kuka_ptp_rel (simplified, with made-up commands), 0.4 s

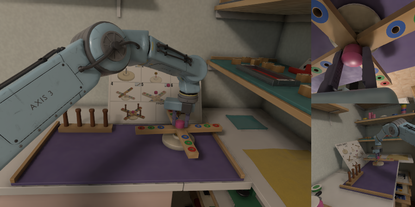R joints 35 58 -22 55 -3 82 118, 552 -467 87, 2 0 -100, -27 -96 0, 32. Torso joints 520. Camera -78 -294 418, 92 -9 -38, -8 -100 5

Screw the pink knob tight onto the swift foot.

PTP_REL {A1 -1.18, A2 -0.17, A3 -2.72, A4 1.27, A5 2.46, A6 -0.29, A7 8.92}
GRIP(26.7)
